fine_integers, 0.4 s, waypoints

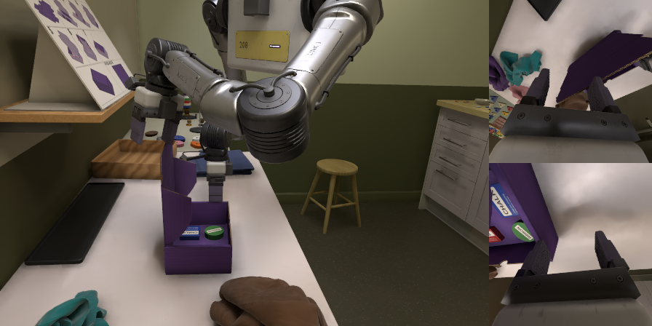R 170 -76 82, 4 5 -100, -56 -83 -6, 76. L 391 -1 300, 19 -12 -97, -98 -8 -18, 66. Base. Camera 703 710 507, -60 -73 -33, -78 62 4
16994,-7570,8197,-29465,9069,-319,7591,39124,-135,30046,-22479,21060,-3441,6563,0,0,0

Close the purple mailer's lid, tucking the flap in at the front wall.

17004,-7540,7495,-29734,9162,-233,7620,36982,738,29331,-20340,22308,-4703,6574,-2,6,0
